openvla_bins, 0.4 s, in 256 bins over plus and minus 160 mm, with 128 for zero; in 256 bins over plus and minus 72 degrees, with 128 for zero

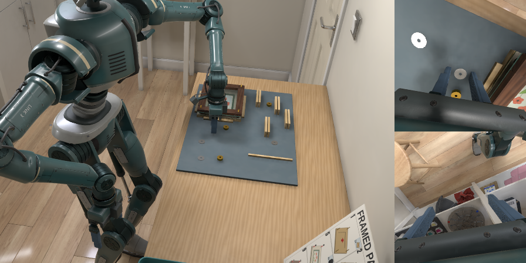R -261 286 1225, -4 79 61, 35 -56 75, 110. L 65 -19 1628, -4 79 61, 2 -61 79, 38. Base. Camera 1003, 4 -79 -61

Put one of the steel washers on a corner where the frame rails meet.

128 128 128 128 128 128 255 128 128 128 128 128 128 0 128 128 128
